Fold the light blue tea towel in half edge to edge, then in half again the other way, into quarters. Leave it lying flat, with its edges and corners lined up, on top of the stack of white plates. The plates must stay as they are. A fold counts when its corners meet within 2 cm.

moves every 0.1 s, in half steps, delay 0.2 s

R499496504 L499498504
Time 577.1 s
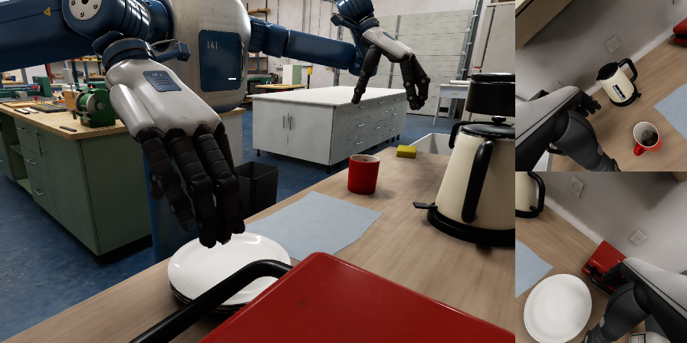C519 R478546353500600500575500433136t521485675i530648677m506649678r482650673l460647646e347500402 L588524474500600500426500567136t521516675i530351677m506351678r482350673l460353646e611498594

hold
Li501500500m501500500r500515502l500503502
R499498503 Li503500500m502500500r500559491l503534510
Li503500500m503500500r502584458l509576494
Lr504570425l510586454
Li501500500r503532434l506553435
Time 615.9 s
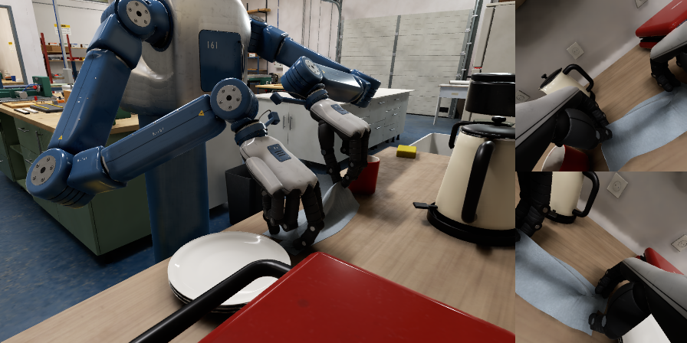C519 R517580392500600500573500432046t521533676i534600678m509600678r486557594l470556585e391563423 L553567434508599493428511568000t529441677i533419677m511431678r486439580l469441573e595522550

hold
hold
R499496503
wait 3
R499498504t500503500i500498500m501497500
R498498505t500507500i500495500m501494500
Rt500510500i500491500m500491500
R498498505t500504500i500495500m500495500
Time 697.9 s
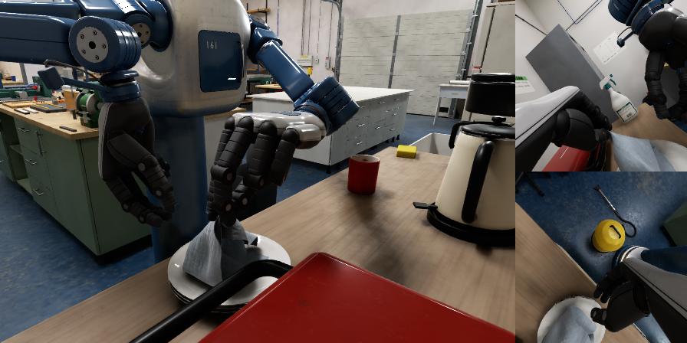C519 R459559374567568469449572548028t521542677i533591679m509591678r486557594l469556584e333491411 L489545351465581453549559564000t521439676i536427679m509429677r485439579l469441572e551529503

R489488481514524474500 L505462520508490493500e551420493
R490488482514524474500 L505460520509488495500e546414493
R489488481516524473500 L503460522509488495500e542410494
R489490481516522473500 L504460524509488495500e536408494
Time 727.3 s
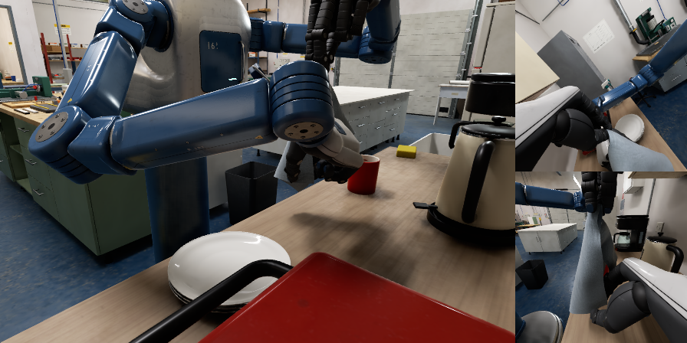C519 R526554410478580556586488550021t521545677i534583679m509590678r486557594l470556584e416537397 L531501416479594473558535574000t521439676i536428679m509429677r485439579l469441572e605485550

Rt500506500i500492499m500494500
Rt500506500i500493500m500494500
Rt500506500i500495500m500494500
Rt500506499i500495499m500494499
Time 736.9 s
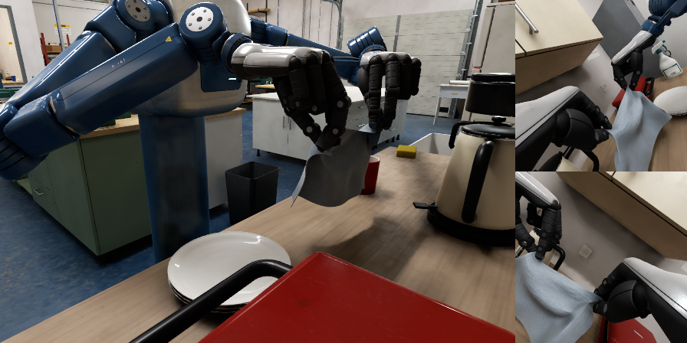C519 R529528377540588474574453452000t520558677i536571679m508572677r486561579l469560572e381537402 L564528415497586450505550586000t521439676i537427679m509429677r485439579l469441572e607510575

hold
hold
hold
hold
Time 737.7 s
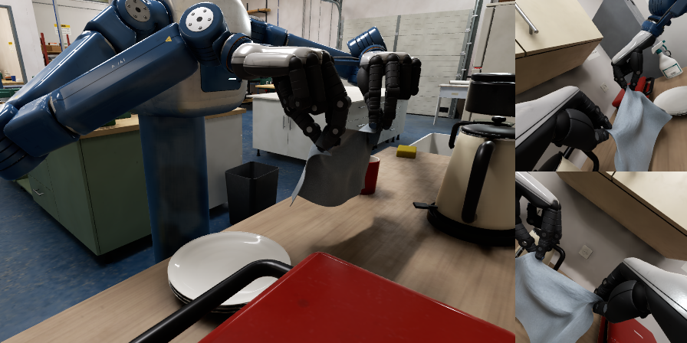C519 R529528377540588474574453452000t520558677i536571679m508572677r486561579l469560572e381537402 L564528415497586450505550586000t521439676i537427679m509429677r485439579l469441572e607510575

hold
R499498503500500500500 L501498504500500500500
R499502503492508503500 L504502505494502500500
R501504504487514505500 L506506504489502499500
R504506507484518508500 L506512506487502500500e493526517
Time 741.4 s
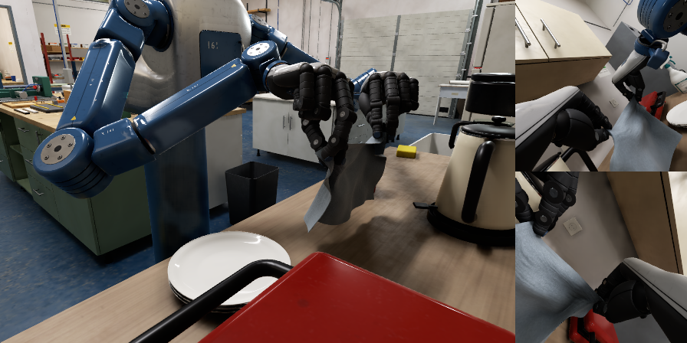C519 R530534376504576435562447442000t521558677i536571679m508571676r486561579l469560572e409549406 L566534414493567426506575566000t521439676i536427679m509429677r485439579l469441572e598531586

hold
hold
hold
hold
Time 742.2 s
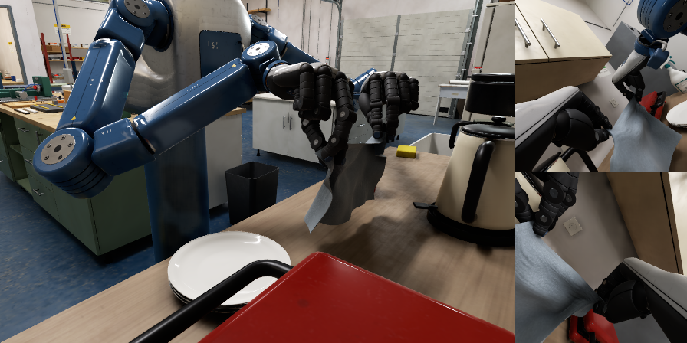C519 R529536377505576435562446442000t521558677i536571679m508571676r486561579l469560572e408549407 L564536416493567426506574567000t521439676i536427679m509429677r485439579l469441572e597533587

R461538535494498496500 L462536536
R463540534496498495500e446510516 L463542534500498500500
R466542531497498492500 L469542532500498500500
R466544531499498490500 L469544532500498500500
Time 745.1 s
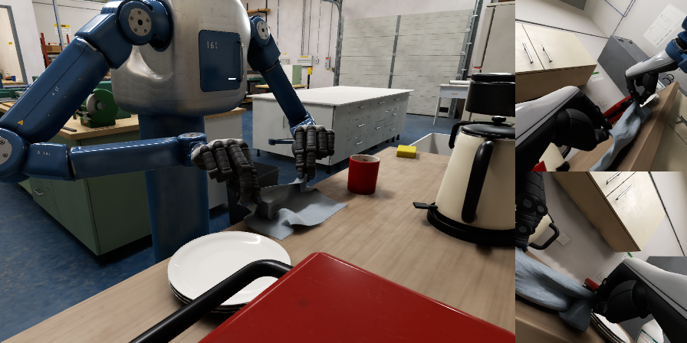C519 R495570408538557427534418453000t521558677i536571679m508571676r486561579l469560572e353554433 L531570447495559419503581559000t521439676i536427679m509429677r485439579l469441572e553572623

hold
hold
hold
hold
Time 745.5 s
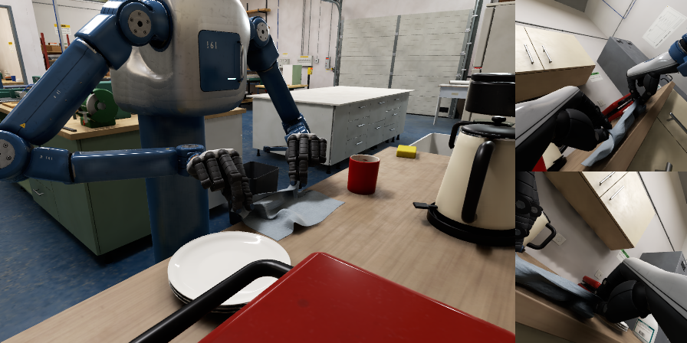C519 R492574410539556426530417453000t521558677i536572679m508570676r486561579l469560572e352555435 L529574449495558419503581558000t521439676i536427679m509429677r485439579l469441572e549573625

L499498504
Lt502482492i495509496m499504496r500501502l501501502
L501500502t501505498i498492499m500489499r500501506l501503508
Lt500519501i499482500m500484501r501505510l501502507
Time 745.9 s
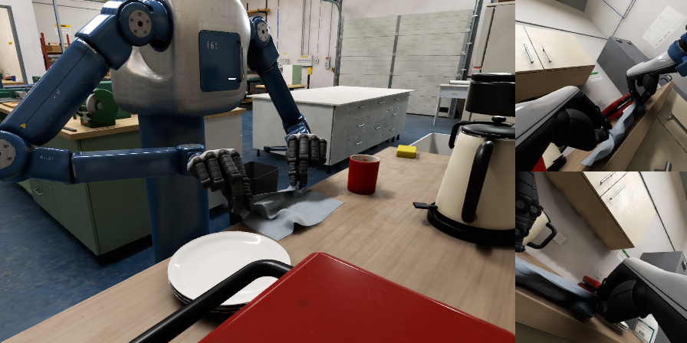C519 R492574410539556427530417453000t521558677i536572679m508570676r486561579l469560572e352555435 L529574450495559419503581559000t521439676i536426679m509428676r485440581l469442573e549573625

L501500502t500526502i500481499m501479502r500503511l501502509
Lt500523502i498482499m500483502r500501507
R499498503 Lt500509500i498493499m499492500r500500503l501501504
Lt500501500i499499500m499498500r500500502
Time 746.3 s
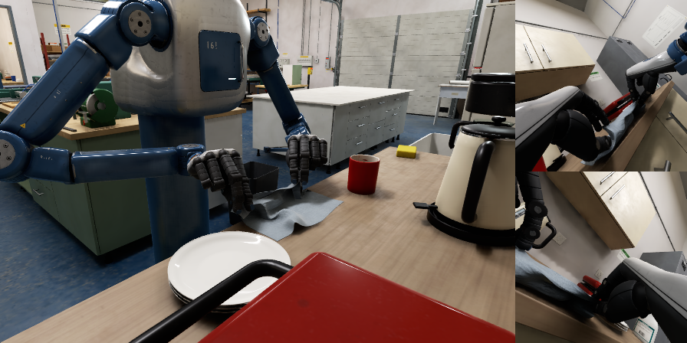C519 R492574410539556427530417453000t521558677i536571679m508570676r486561579l469560572e352555435 L529575450495559419503581559034t521462677i535406678m510407678r486443592l470444583e549573625

Lt500499500r500500501
L499498504
L499494511
L500488519
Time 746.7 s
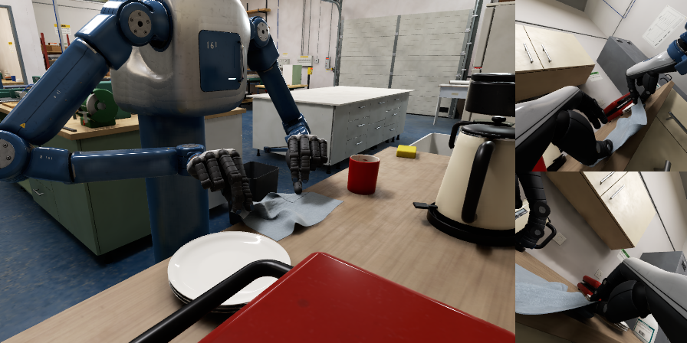C519 R492574410539556427530417453000t521558677i536571679m508570676r486561579l469560572e351555435 L529575450495559419503581559036t521462677i534405678m509405678r486443594l470445584e549573625

L501478534
L502470544
L503466533502498499500
L505464513504496499500
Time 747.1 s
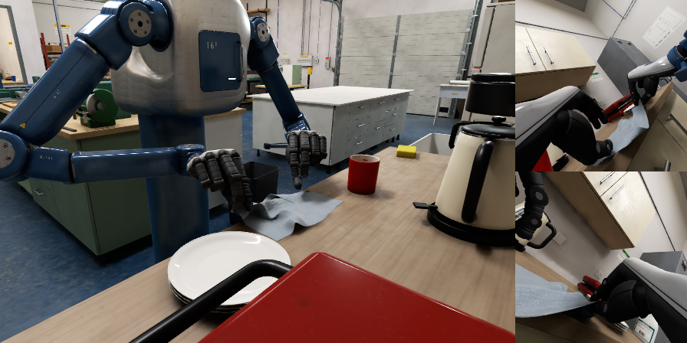C519 R492574410539556427530417453000t521558677i536571679m508570676r486561579l469560572e351555435 L529571456495559419503581559035t521462677i534405678m509405678r486443594l470445584e550571631

L505460496512490498500
L508456487521484499500e522504454
L509456482526480502500e523510433
L512460481528478501500e518516416
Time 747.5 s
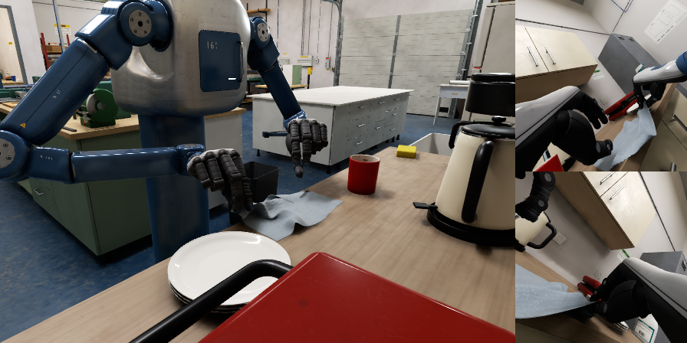C519 R492574410539556427530417453000t521558677i536571679m508570676r486561579l469560572e352555435 L531563456502567426498574567035t521462677i534405678m509405678r486443594l470445584e553570628

L512464481530476500500e511520403
L512468481530476502500
L516476478529478505500
L517484475530480507500
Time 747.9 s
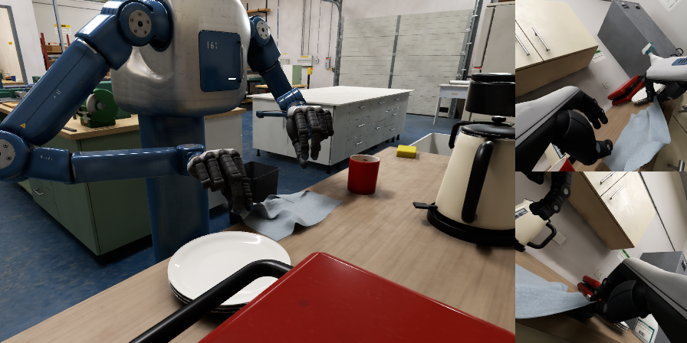C519 R492574410539556427530417453000t521558677i536572679m508570676r486561579l469560572e352555435 L534557453510580441485560579035t521462677i534405678m509405678r486443594l470445584e555574609

L520490472532480506500
L523494469532478506500
L526496464530478509500
L524498460529480511500
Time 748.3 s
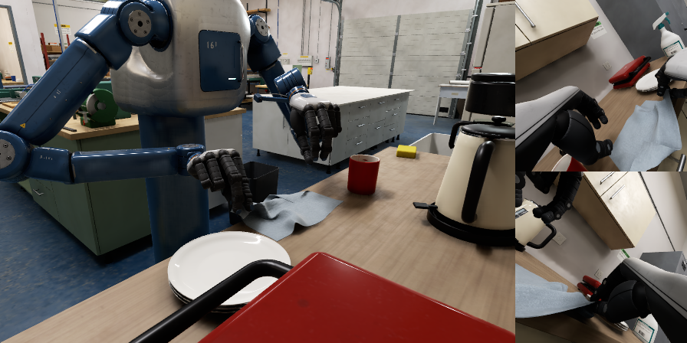C519 R492574410538556427530417453000t521558677i536571679m508570676r486561579l469560572e352555435 L539556447512593464468538587035t521462677i534405678m509405678r486443594l470445584e556575584

L527502457529482511500e507472385
L529506456529482511500e523456395
L532508453530480513500e534444404
L531510455525482512500e535442418
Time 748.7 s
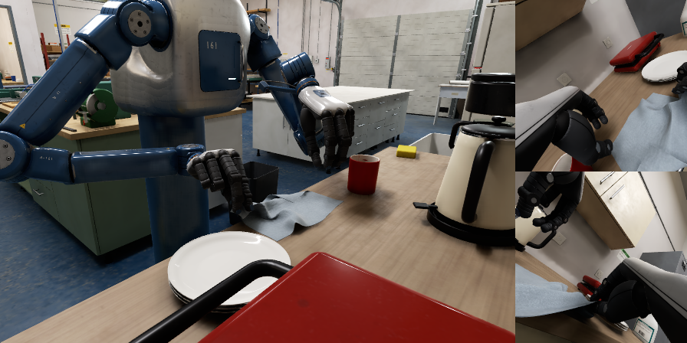C519 R492574410539556427530417453000t521558677i536572679m508570676r486561579l469560572e352555435 L545558438507599486454515587035t521462677i534405678m509405678r486443594l470445584e558570561

L521506474515490507500e524462452
L508500493505496502500
hold
hold
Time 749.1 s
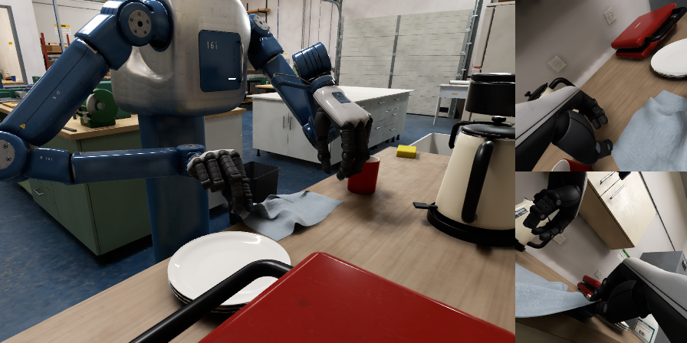C519 R492574410539556427530417453000t521558677i536572679m508570676r486561579l469560572e351555435 L548560433501600497447503585035t521462677i534405678m509405678r486443594l470445584e563562550

L499498504
L494502500e503496497
L464516483500500500500e518480483
L433532466503500501500e528460465
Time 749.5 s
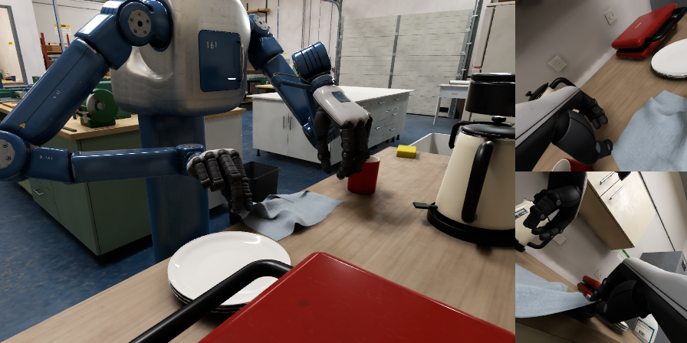C519 R492574410539556427530417453000t521558677i536572679m508570676r486561579l469560572e351555435 L547560433502600497447504585035t521462677i534405678m509405678r486443594l470445584e563562550

L423538461e526454459
L433538466501500502500e507472464
L455538480e491496480
L475536489
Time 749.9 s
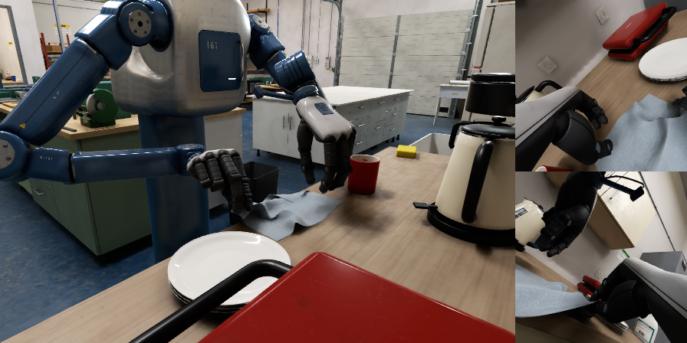C519 R492574410539556427530417453000t521558677i536571679m508570676r486561579l469560572e351555435 L533569425502600499447502585035t521462677i534405678m509405678r486443594l470445584e567554543

L489536498499500503500
L494538500
L496538499
L498532501
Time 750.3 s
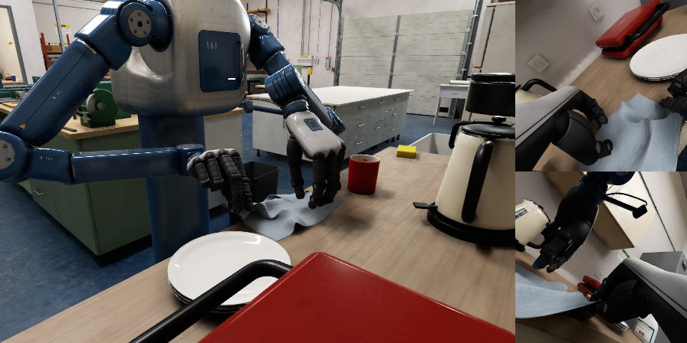C519 R492574410539556427530417453000t521558677i536572679m508570676r486561579l469560572e352555435 L530576424501600499447501585035t521462677i534405678m509405678r486443594l470445584e564557543

L498518501
L499508503
L501506502
R501500502500502500500 L506506498
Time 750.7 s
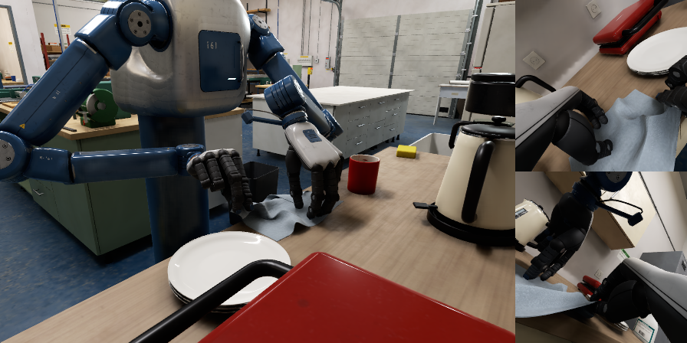C519 R492574410539556427530417453000t521558677i536571679m508570676r486561579l469560572e351555435 L530580423500600499447501585035t521462676i533405678m509405678r486443594l470445584e563558545

R502500499500504500500 L519506489
R503500497500506500500 L535506479t501498500
R504502494500508500500 L549506470i500499501
R506504492500508500500 L553506465499500498500t500496500e515480488
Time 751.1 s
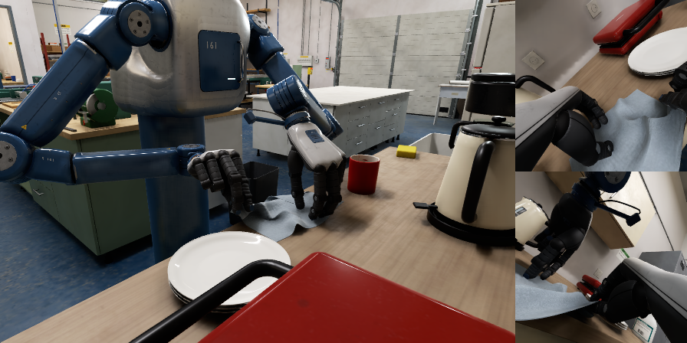C519 R492574409537556426529417452000t521558677i536572679m508570676r486561579l469560572e353556436 L533580421500600499447501585037t522465677i533406678m509406678r486443594l470445584e564557544

R508504491500508500500 L553506465t499495500e515478488
R509502489500508500500 L551506470
R514502485499506498500 L545508472t499496499i501496501
R518502479501506496500 L545508472i501495501
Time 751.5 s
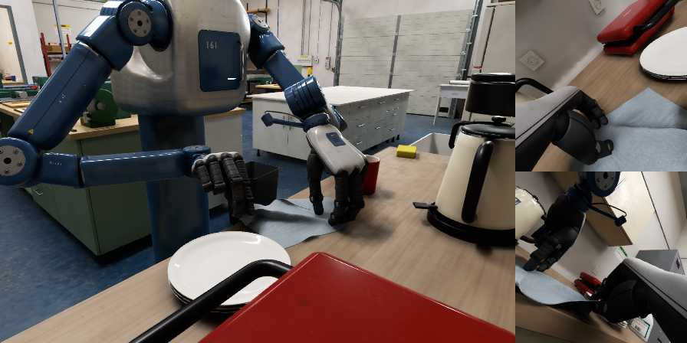C519 R494576407532556424526417450000t521558677i536572679m508570676r486561579l469560572e356560438 L544580413500600500448500585034t522462677i533408678m509406678r486443594l470445584e567553540

R523502473501506496500 L545508472
R526502472501504496500 L543506472t498498499i501493501
R518502483 L528506484
R505498496 L514506497t498499500i501492502
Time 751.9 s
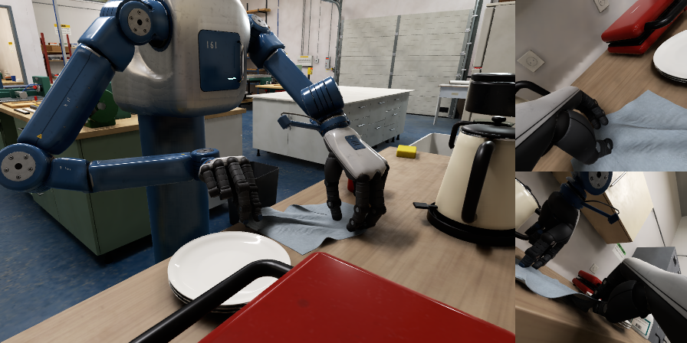C519 R498577401531556423521417449000t521558677i536572679m508570676r486561579l469560572e362564439 L552580406500600499448501585031t522460676i534409677m509406677r486443594l470445584e568550537

R497496503500500500500 Lt498500500i500492502
R497496503 L504506505m501499501
Lt498501500m501499501
Lt498502500i500493501
